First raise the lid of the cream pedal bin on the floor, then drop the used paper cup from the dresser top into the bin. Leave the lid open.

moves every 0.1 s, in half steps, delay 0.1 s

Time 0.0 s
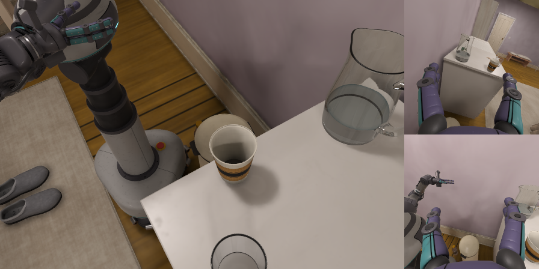C556 R448581363569507572572494431083t500450596i508549597m492549597e376613327 L488598459558507419422477442083t500550596i508451597m492451597e438630529

hold
R508512503502500506500t500503501i500498501m500498501
R518532508505502513500t500509503i500493502m500493502
R529558512508502520500t500503500i500497500m500497500
R539578517513504527500t500509502i500493502m500493502
R545592521515504533500t500521502i500484503m500484503
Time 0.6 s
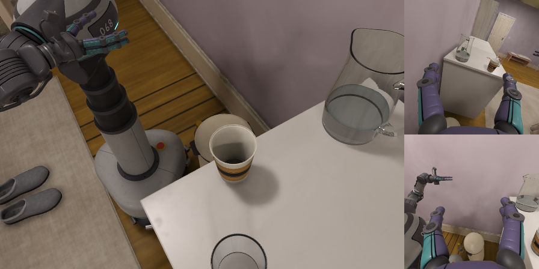C556 R453590365569511572572505430077t500456598i508544598m492544598e376613327 L488598459558507419422477442083t500550596i508451597m492451597e438630529

R546598523516504535500t500499499i500500499m500500499
R544600524516506535500t500497498i500501498m500501498
R540600525516508535500t500491497
R536602527515508533500t500498498i500501498m500501498
R534602527515508533500t500502499i500498499m500498499
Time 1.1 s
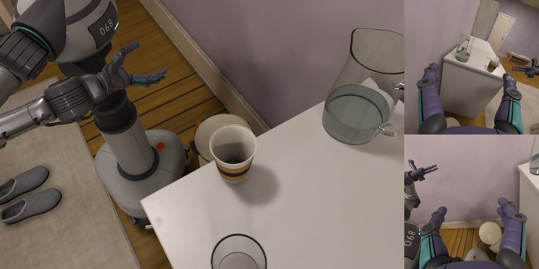C556 R465620372567523570559540430071t500459597i508541597m492541597e383612326 L488598459558507419422477442083t500550596i508451597m492451597e438630529

R530604531515510533500t500504499i500497499m500497499
R524604534515512533500t500504500i500496500m500496500
R518604536517514532500t500503500i500495500m500495500
R513604538517514532500t500502500i500495500m500495500
R506602543516516530500i500495500m500495500
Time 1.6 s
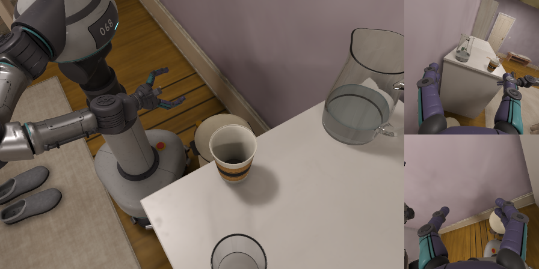C556 R471645381566531568539563433062t500463596i508536597m492536597e395613326 L488598459558507419422477442083t500550596i508451597m492451597e438630529

R500602545516518530500t500502500i500496500m500496500
R495602547516518530500t500502500i500495500m500495500
R491600549515518528500t500503500
R486598551515520528500t500503500i500496500m500496500e535570523
R481598550514522529500t500504500i500497500m500497500e528572528
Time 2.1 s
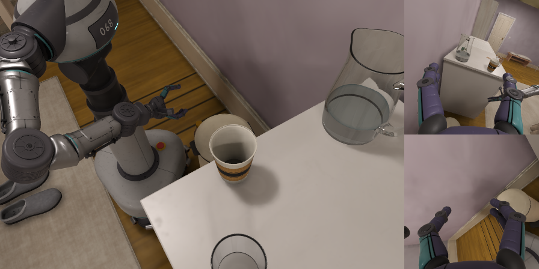C556 R470672393567540562509579440053t500466596i508530597m492530597e407630328 L488598459558507419422477442083t500550596i508451597m492451597e438630529

R479596551514522529500t500504500
R477596552514522529500t500504500
R474592553513524527500i500499500m500499500
R472590554512524525500t500509499i500491499m500491499
R472588554512524525500t500500499i500499500m500499500
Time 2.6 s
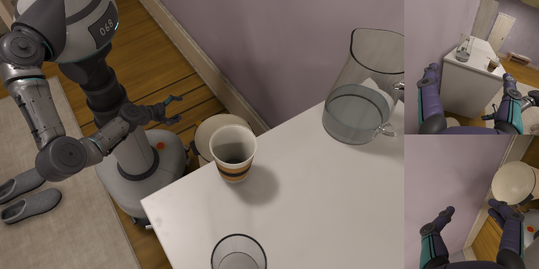C556 R465697407568550553476584452045t500471596i508527597m492527597e412650338 L488598459558507419422477442083t500550596i508451597m492451597e438630529

R473584551512522525500t500503500i500498500m500498500
R476570542511520522500t500497500i500504500m500504500
R480550531507516517500i500503500m500503500
R488530520504510509500
R495512509
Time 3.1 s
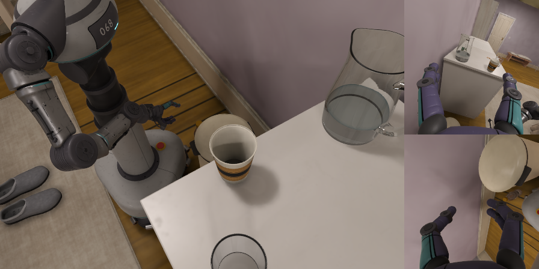C556 R458716418567558546452581466043t500472596i508526597m492526597e409666352 L488598459558507419422477442083t500550596i508451597m492451597e438630529

hold
hold
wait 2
R500500500
R500506500 L500506500
R500516500e500516500 L500516500e500516500
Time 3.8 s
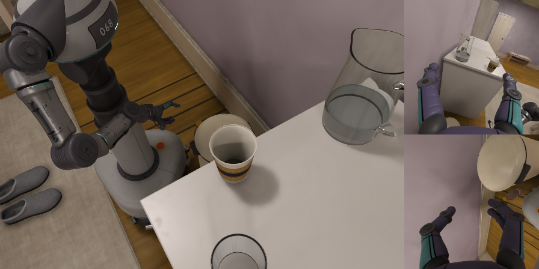C556 R458717418567558546452581467044t500472596i508527597m492527597e409667353 L488599459558507419422477442083t500550596i508451597m492451597e438630529

R500526500e501530497 L500526500e502528499
R500536500e501540497 L500536500e502538499
R500546500e501542502 L500544500e498544501
R500554500e498546505 L500554500e494550500
R500548500e497546503 L500550500e496548500
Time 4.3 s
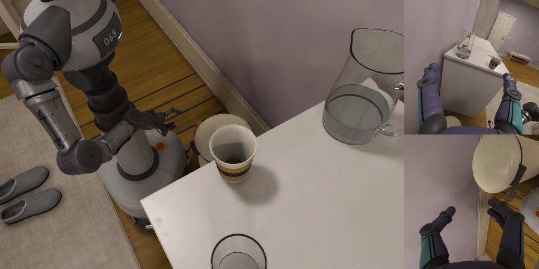C556 R458726418567559546452581467044t500472596i508527597m492527597e409675353 L488608459558507419422477442083t500550596i508451597m492451597e438638529

R500542500e500542500 L497542499e500544500
R500540500e500540500 L497540499e500540500
R500538500e500540500 L500538500e500538500
R500540500e500540500 L500540500e500540500
R500540500e500540500 L500540500e502540499
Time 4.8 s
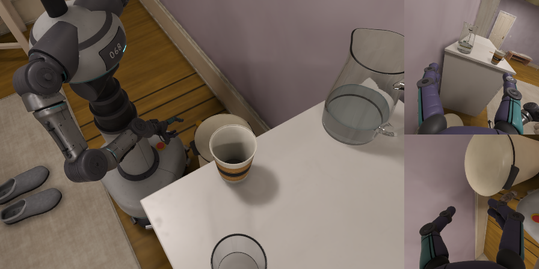C556 R458738418567558546452581467044t500472596i508527597m492527597e408686354 L488620459558507419422477442083t500550596i508451597m492451597e437650529

R500542500e500542500 L500540500e500542500
R498542501e500542500 L500542500e500542500
R498540501e500542500 L500540500e500540500
R500538500e500540500 L500540500e500540500
R500540500e500540500 L500540500e500540500
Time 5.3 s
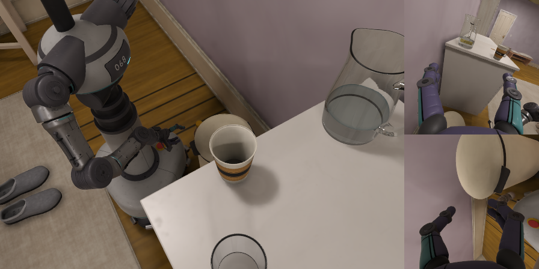C556 R458750418567558546452581467044t500472596i508527597m492527597e408700354 L488632459558507419422477442083t500550596i508451597m492451597e437663529

R500540500e500540500 L500540500e500540500
R500538500e502540499 L500538500e502540499
R500538500e501540497 L500538500e502540499
R500542500e500542500 L500540500e500542500
R500542500e500542500 L498540501e500542500
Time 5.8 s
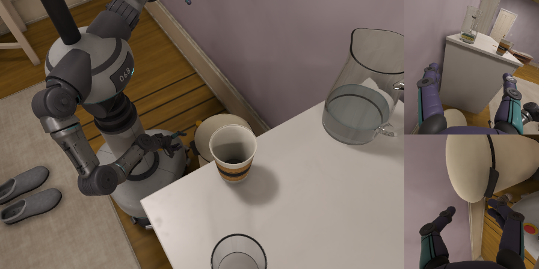C556 R458760418567558546452581467044t500472596i508527597m492527597e409708354 L488642459558507419422477442083t500550596i508451597m492451597e437672529

R500538500e501540497 L498538501e502540499
R500528500e502538495 L500530500e506534500
R500518500e502526495 L500518500e506522500
Re501510497
hold
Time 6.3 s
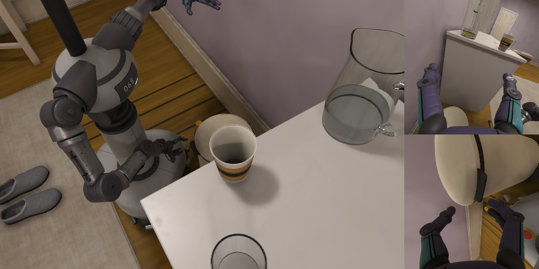C556 R458768418567558546452581467044t500472596i508527597m492527597e409718353 L488649459558507419422477442083t500550596i508451597m492451597e438681529

hold
hold
hold
R508516503503500497500
R516532509504502494500
R521540515505502491500
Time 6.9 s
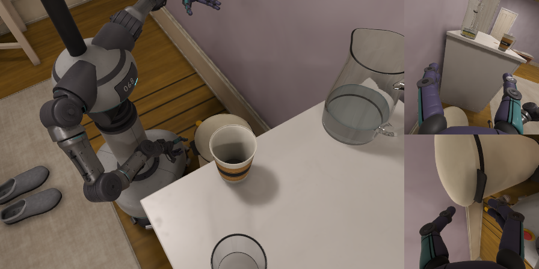C556 R459770419568557547453582468044t500472596i508527597m492527597e408720356 L488649459558507419422477442083t500550596i508451597m492451597e438681529

R526542516507502491500
R530536516506502493500
R532526515505502496500
R531514514
R528504511499500498500
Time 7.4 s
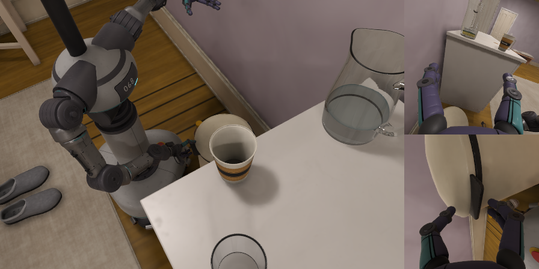C556 R466778422572551548458586472044t500472596i508527597m492527597e406726366 L488649459558507419422477442083t500550596i508451597m492451597e438681529

R517486506499500498500
R507470502
R504456500501502497500 L499500498
R505444502503502497500
R512426504504504494500
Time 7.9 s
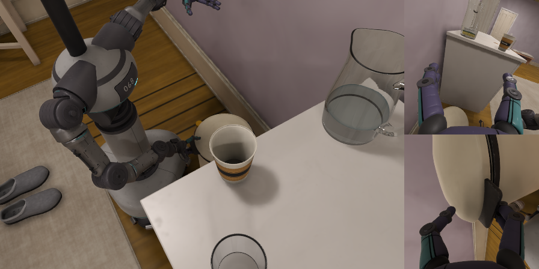C556 R470773424573549548459587473045t500472596i508528597m492528597e411724365 L488649459558507419422477442083t500550596i508451597m492451597e438681529

R522408506503504492500i500498500
R532400511505506491500m500498500
R537398513505506491500
R547398516505506491500i500496500
R557404519505506491500i500495501
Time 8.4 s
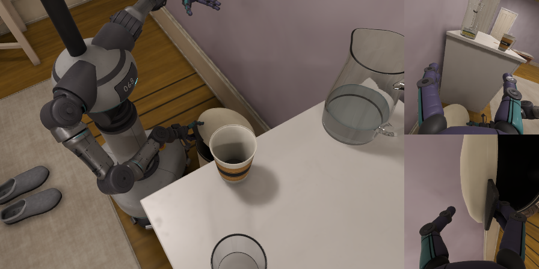C556 R476750426578543546463590478046t500472596i508530596m492528597e419716358 L488650459558507419422477442083t500550596i508451597m492451597e438681529

R567410523505506490500i500495501
R572416525505506490500i500495501
R580426529507506491500
R585434531507506491500
R590446531505506490500
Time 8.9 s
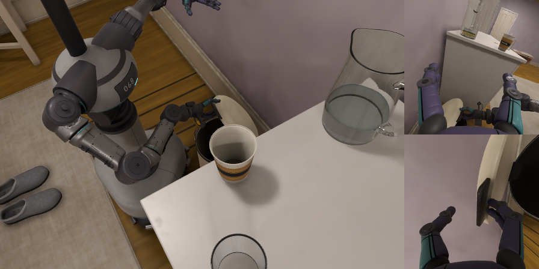C556 R494727432583534544469594484043t500472596i508527597m492527597e434707364 L488650459558507419422477442083t500550596i508451597m492451597e438681529

R592454531503506490500 L500500500
R584466529503506492500
R575478526503506492500i500500499
R564488522503504492500
R554492517502502495500i500502499
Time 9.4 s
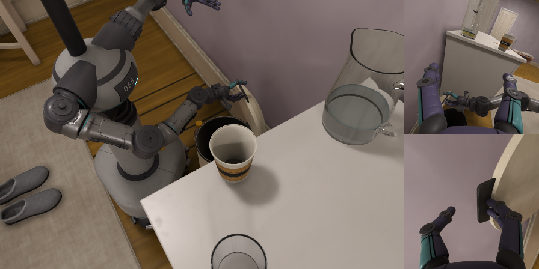C556 R519716441588525540477597490043t500472596i508526597m492527597e444698384 L488650459558507419422477442083t500550596i508451597m492451597e438681529

R542496514501502497500
R529496508501504497500i500501500
R504488499
R479476491
R464466486
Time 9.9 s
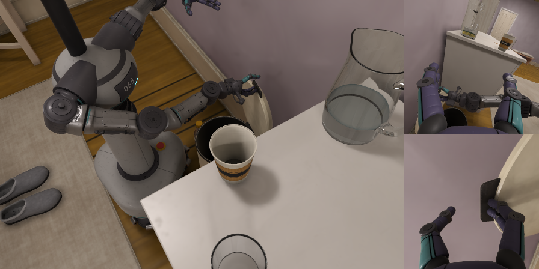C556 R526714443589523539479597491044t500472596i508527596m492527597e445695391 L488650459558507419422477442083t500550596i508451597m492451597e438681529

R458464486
R463468489
R473476491
R485486495
R495494498
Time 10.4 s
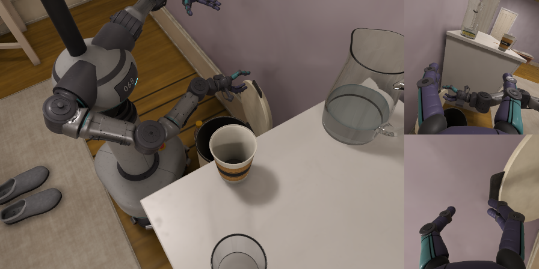C556 R517706440590523538479597491044t500472596i508527596m492527597e445695379 L488650459558507419422477442083t500550596i508451597m492451597e438681529

hold
hold
L500498500
R500492500e498498501 L500492500e500492500
R500480500e498484501 L500480500e500480500
R500466500e500468500 L500464500e500466500
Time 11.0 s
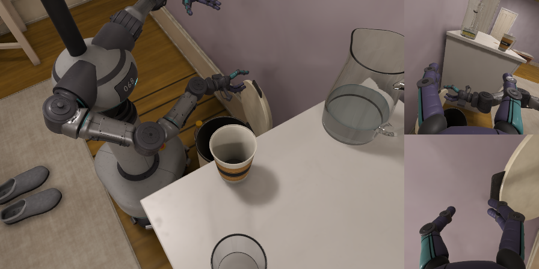C556 R516704440590523538479597491044t500472596i508527596m492527597e445694378 L488649459558507419422477442083t500550596i508451597m492451597e438681529

R500454500e501456497 L500452500e504456499
R500448500e501454497 L500450500e504454500
R499454498e501458497 L498454501e502458499
R498462501e499462498 L497462499e500462500
R498462501e500462500 L499464498e500464500
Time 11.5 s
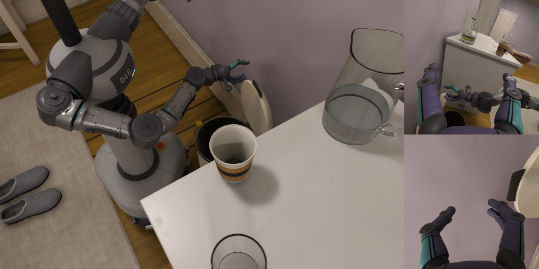C556 R516693439590523538479597491044t500472596i508527596m492527597e446684378 L488637459558507419422477442083t500550596i508451597m492451597e439670529

R500460500e500462500 L500462500e500462500
R500462500e498464501 L500462500e498462501
R500462500e498462501 L500462500e500460500
R500460500e500458500 L500460500e500460500
R500460500e500458500 L500460500e500460500
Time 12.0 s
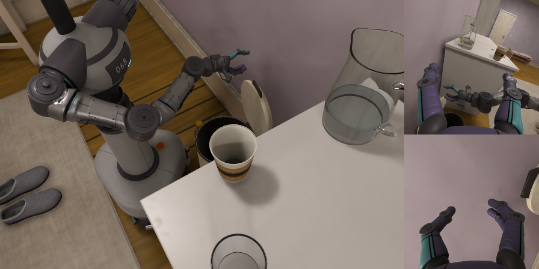C556 R516683440589523538479597491044t500472596i508527596m492527597e446674378 L488627459558507419422477442083t500550596i508451597m492451597e439660529

R500460500e500460500 L500460500e500460500
R500466500e498466501 L498466501e496464500
R500478500e496476501 L499478498e494476500
L499492498
hold
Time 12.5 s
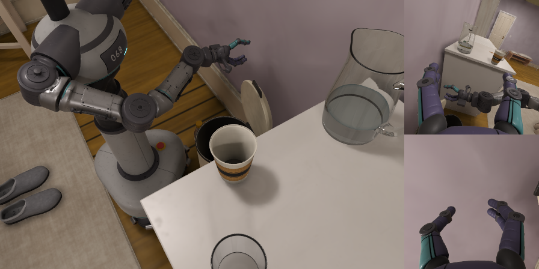C556 R516674440589522539479597491044t500472596i508527596m492527597e445664378 L488618459558507419422477442083t500550596i508451597m492451597e438650529

hold
hold
hold
R498486479493500505500t500501500
R495470455487502510500
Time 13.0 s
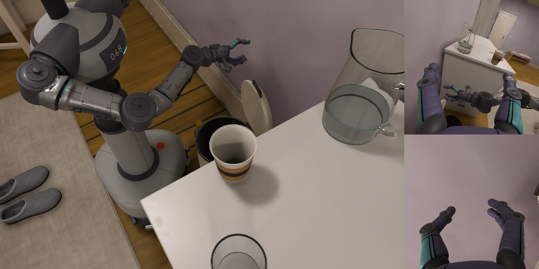C556 R516674439589523538479597491044t500472596i508527596m492527597e445664378 L488618459558507419422477442083t500550596i508451597m492451597e438650529

R491452433482502514500i500499500
R489442418478502520500t500501500m500499500
R486438409476504520500t500505500i500496500m500496500
R483438408474504521500t500501500i500499500m500499500
R479438407476502520500t500505500i500496500m500496500
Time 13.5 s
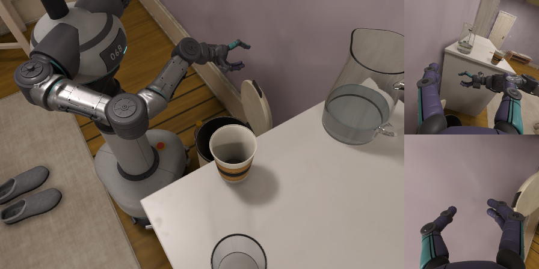C556 R514660419585543530464590474040t500474596i508525596m492525597e446647363 L488618459558507419422477442083t500550596i508451597m492451597e438650529

R479436407476502520500t500499500i500500501m500500501e468432446
R477438408476502520500m500500501e468442457
R475440409476502520500t500499500m500501500e466448462
R474440407478502520500
R474442407477502518500t500501500i500499499m500499499
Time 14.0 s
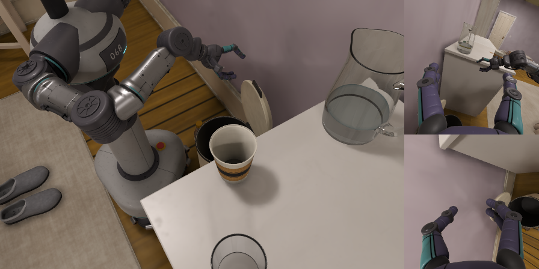C556 R507644394576563516448573456039t500475596i508525597m492525597e438630349 L488618459558507419422477442083t500550596i508451597m492451597e438650529

R472444408477502518500
R470446407477502518500m500499500
R469446405477502518500i500499500
R471448404476502516500
R471452404476500516500
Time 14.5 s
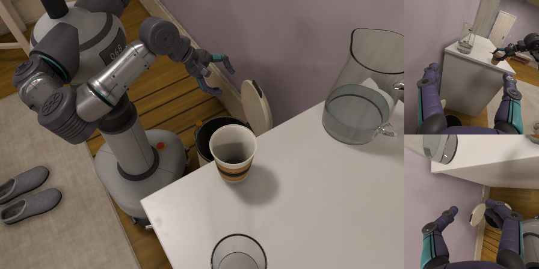C556 R499630368565576500437553443037t500475596i508524596m492524597e428619343 L488618459558507419422477442083t500550596i508451597m492451597e438650529

R472456401478500515500
R473460399478500515500
R475464398477502513500
R478472399477500513500
R481478402477500513500
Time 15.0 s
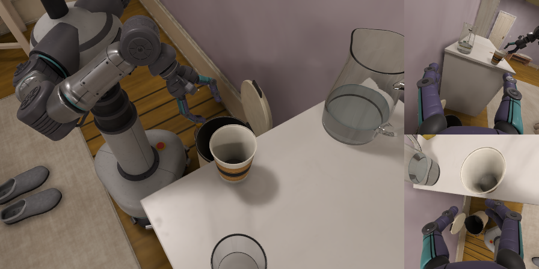C556 R492620342554583483431532435037t500476596i508523597m492524597e422613341 L488618459558507419422477442083t500550596i508451597m492451597e438650529

R486484420482500509500
R489490444487500505500
R495494470493500503500
hold
hold
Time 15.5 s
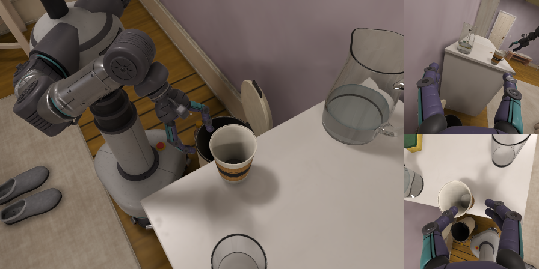C556 R489617326548584473429519432037t500476596i508523597m492524597e422611342 L488618459558507419422477442083t500550596i508451597m492451597e438650529

hold
R508520499t500502500i500498500m500498500
R517542495t500506499i500496499m500496499
R520554492t500520494i500485496m500485496
R520556492t500502500i500498500m500498500e508534488
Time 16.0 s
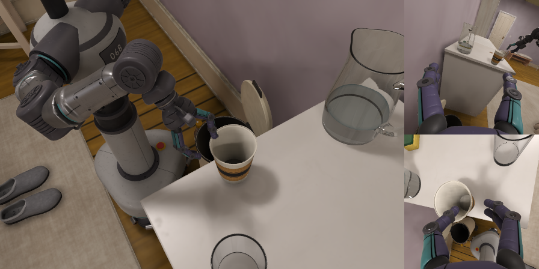C556 R492624325548584473429519432026t500482595i508519596m492519596e423614341 L488618459558507419422477442083t500550596i508451597m492451597e438650529

R519550493499500498500t500500501i500500501m500499501
R517542493i500503502m500502502
R509524496t500498501m500500501
hold
hold
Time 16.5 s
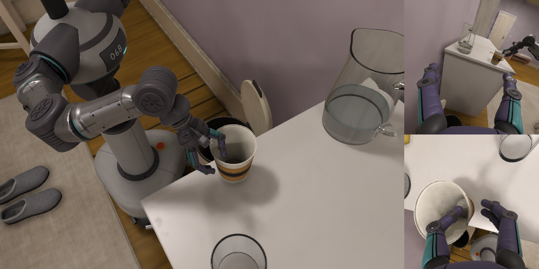C556 R495633324549583473430519432024t500482596i508518597m492517597e424619339 L488618459558507419422477442083t500550596i508451597m492451597e438650529

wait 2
Rt500501500i500498500m500498500
Rt500505500i500495500m500495500
Rm500495500
Rt500505500i500495500m500494500
Rt500505500i500495500m500494500
R500500500t500505500i500495500m500494500
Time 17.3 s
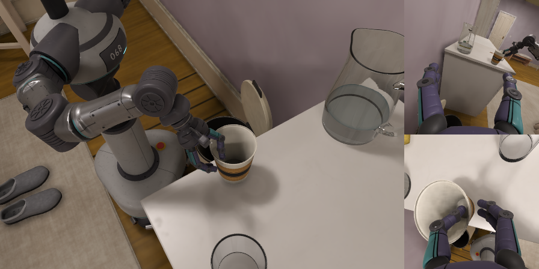C556 R495633324549583473430519432014t500487596i508513597m492512597e424619339 L488618459558507419422477442083t500550596i508451597m492451597e438650529

Rt500505500i500495500m500494500
Rt500505500i500495500m500494500
Rt500505500i500495500m500494500
Rt500505500i500495500
Rt500505500i500495500m500498499
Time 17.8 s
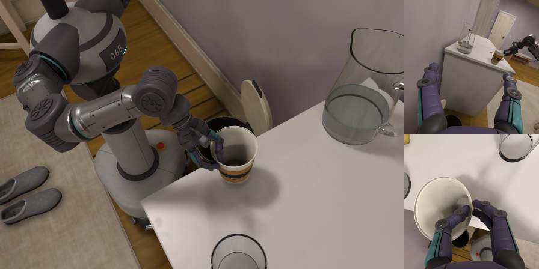C556 R495633324549583473430519432001t500493596i508506597m492505598e424619339 L488618459558507419422477442083t500550596i508451597m492451597e438650529

Rt500504498i500498499m500496498
Rt500507496i500495497m500492496
Rt500510493i500492495m500489494
Rt500510494
R500496500t500511494m500489495
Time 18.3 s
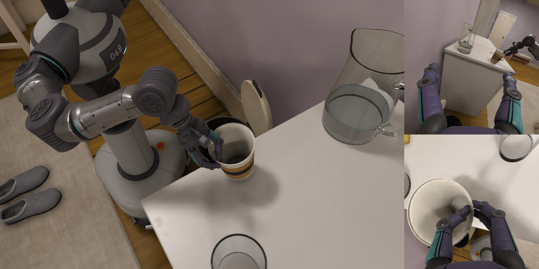C556 R495633324549583473430519432000t500495596i508504596m492503597e424619339 L488618459558507419422477442083t500550596i508451597m492451597e438650529

R500474500499496498500i500493497m500490496
R498450505499490496500
R496434529499482496500
R499434556499476498500
R505462584501472502500
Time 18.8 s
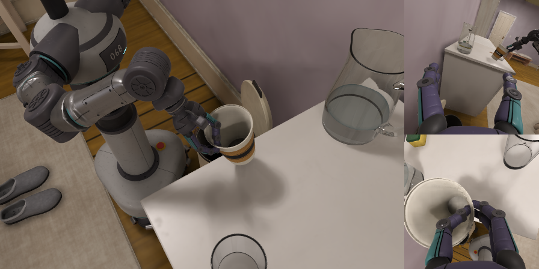C556 R495622328553582477437520425000t500495595i508504596m492503597e424615342 L488618459558507419422477442083t500550596i508451597m492451597e438650529

R510498601501472504500
R512530603501476504500
R515552597501478502500
R514566589501480502500
R514574585501482502500
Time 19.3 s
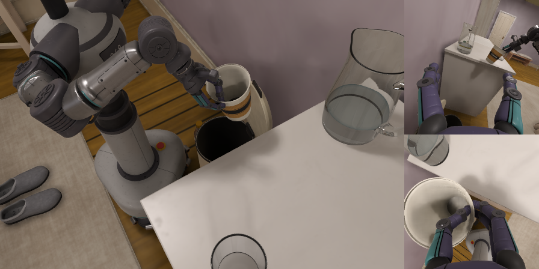C556 R499629356555583491456519412000t500495595i508504596m492503597e427616344 L488618459558507419422477442083t500550596i508451597m492451597e438650529

R512580579500484500500
R510584575500484500500e523536504
R507586572500486500500e524540506
R507588572500486500500e526540511
R506590569500486500500
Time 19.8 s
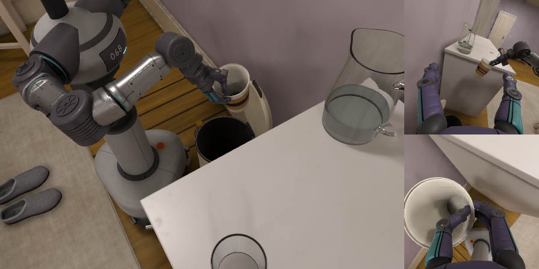C556 R501649374555583498468519407000t500495595i508504596m492503597e432623344 L488618459558507419422477442083t500550596i508451597m492451597e438650529

R505592567500486500500
R501592564500486500500
R501592562500486500500
R499594563500486500500
R498594561500486500500t500510495m500489494
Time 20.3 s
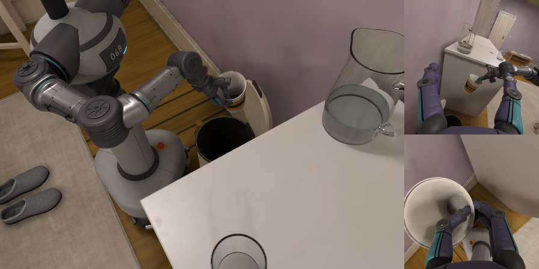C556 R502673392555583505480519404000t500495595i508504596m492503597e439634350 L488618459558507419422477442083t500550596i508451597m492451597e438650529

R496596560500486500500e519556531
R495596558500488500500e516562537
R494598556500488500500
R493598554502486499500
R490600551500486500500
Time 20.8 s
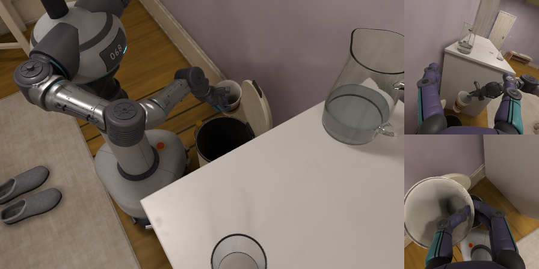C556 R501702409554583513494519402000t500495595i508504596m492503597e445652362 L488618459558507419422477442083t500550596i508451597m492451597e438650529

R489600549500488500500
R490602547500486500500
R490602540500486500500
R492602533500486500500
R492598524500488500500
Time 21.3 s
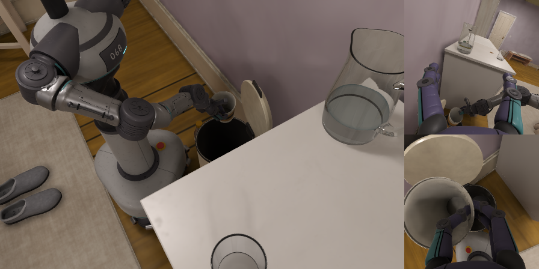C556 R498730421551584519506519402000t500495595i508504596m492503597e443667377 L488618459558507419422477442083t500550596i508451597m492451597e438650529

R494580513500490500500
R497558503501492497500
R497530499
hold
hold
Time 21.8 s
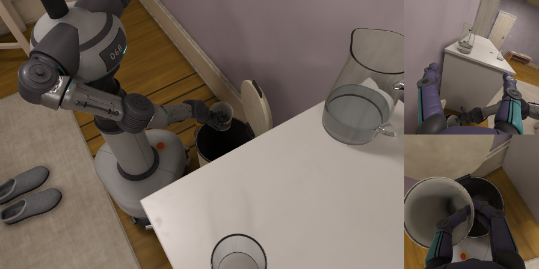C556 R497743423551583523512519403000t500495595i508504596m492503597e440674386 L488618459558507419422477442083t500550596i508451597m492451597e438650529

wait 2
R502500499 L500500500
R500510500e498514501 L500510500e500510500
R500526500e499530498 L500526500e500528500
R500540500e500542500 L500540500e500542500
R502550499e497548508 L500550500e496548500
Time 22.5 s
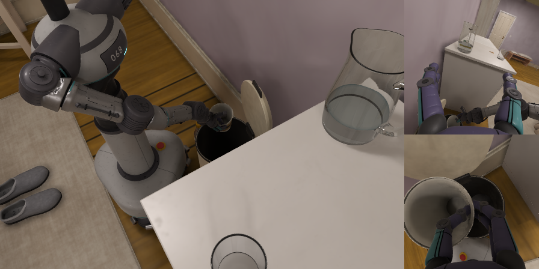C556 R497746423551583523512520403000t500495595i508504596m492503597e439677386 L488621459558507419422477442083t500550596i508451597m492451597e438653529

R500552500e494550513 L498552501e494550500
R500546500e498544507 L498546501e497544499
R500536500e503538497 L500536500e502538499
R500524500e507532484 L500524500e508530499
hold
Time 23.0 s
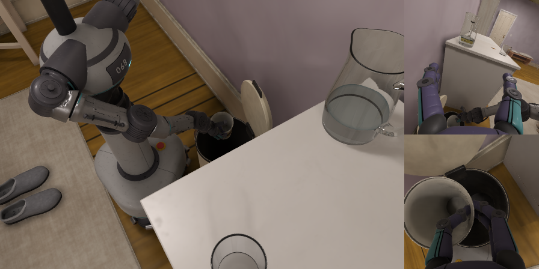C556 R497758423551583523512520403000t500495595i508504596m492503597e439689387 L488634459558507419422477442083t500550596i508451597m492451597e437665529

hold
hold
hold
hold
Rt500506497i500496498m500494497
Rt500501500i500499500m500499500
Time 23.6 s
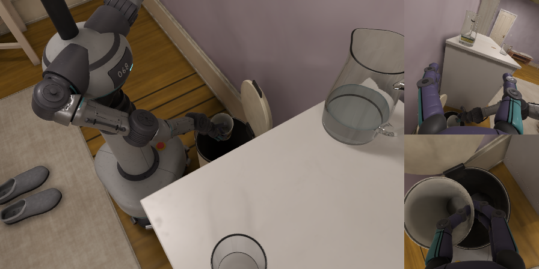C556 R497759423551583523512519403000t500495595i508504596m492503597e440691385 L488635459558507419422477442083t500550596i508451597m492451597e438667529

Rt500499500i500501500m500501500
hold
Rt500499499i500501499m500501499
Ri500502500
Rt500496500i500504500m500504500
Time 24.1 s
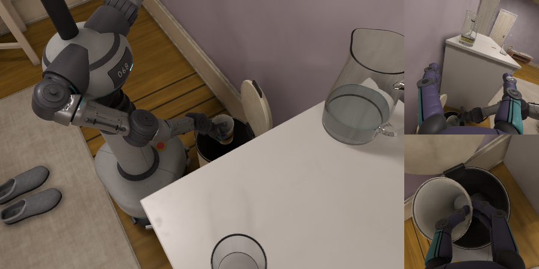C556 R497759423551583523512519403001t500493596i508505596m492505597e440691385 L488635459558507419422477442083t500550596i508451597m492451597e438667529

Rt500491500i500508500m500510499
Rt500490501i500510501m500511500
Rt500493500
Rt500497500
Ri500502500
